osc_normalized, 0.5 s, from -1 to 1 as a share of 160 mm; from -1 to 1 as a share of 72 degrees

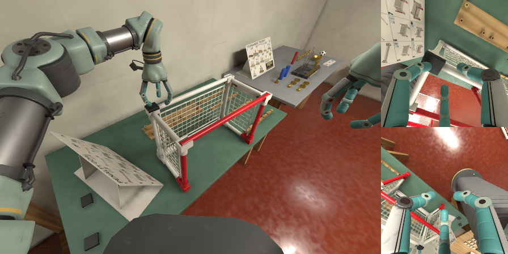R 405 -330 483, 0 0 -100, -85 52 0, 41, tips 0 -29 147, 25 15 147, -25 14 146. L 624 158 359, -3 2 -100, 99 16 -2, 58, tips 0 36 146, 33 -20 148, -31 -18 147. Base. Head 3 44. Camera 109 3 715, 72 4 -70, 5 -100 0

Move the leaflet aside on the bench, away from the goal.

[-0.004, 0.003, 0.002, 0.000, 0.000, 0.000, 0.42, 0.000, 0.000, 0.000, 0.000, 0.000, 0.000, 0.000, 0.000, 0.000, -0.529, 0.188, -0.010, 0.009, -0.019, 0.492, 0.15, 0.000, 0.000, 0.000, -0.016, 0.016, -0.013, 0.000, 0.000, 0.000, 0.000, 0.000, 0.000, 0.000, 0.000]
